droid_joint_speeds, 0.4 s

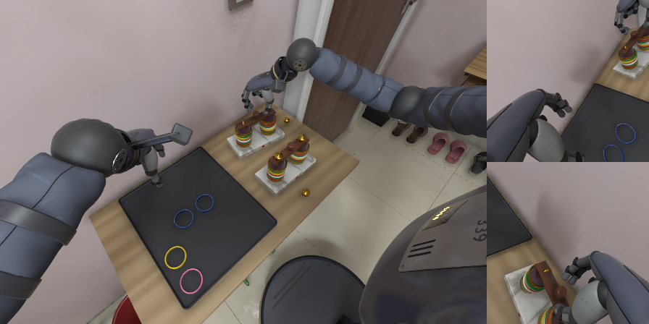R joints 43 31 -38 97 40 -77 16, 605 -160 162, 0 0 -100, 92 38 0, 38, tips 14 20 124, 24 74 125, 7 74 125, -10 40 65, -21 39 59. L joints 92 59 -93 114 70 -57 36, 540 199 252, 0 0 -100, -90 43 0, 64, tips 15 -7 124, 24 -86 126, 6 -86 126, -10 -40 66, -21 -38 59. Torso joints 750. Base. Camera 209 222 645, 45 -35 -82, -65 -76 -3

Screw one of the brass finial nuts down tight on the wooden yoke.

[-0.19, 0.27, 0.10, 0.77, 0.26, -0.25, 0.06, 0.60, 0.000, 0.000, 0.000, 0.000, 0.000, 0.000, 0.000, 0.000, 0.000, 0.000, 0.000, 0.000, 0.000, 0.000, 0.000, 0.00, 0.00, 0.00, -0.01, 0.00, 0.00, -0.01, 0.33, 0.000, 0.000, 0.000, 0.000, 0.000, 0.000, 0.000, 0.000, 0.000, 0.000, 0.000, 0.000, 0.000, 0.000, 0.000, 0.000, 0.000, 0.000, 0.000]
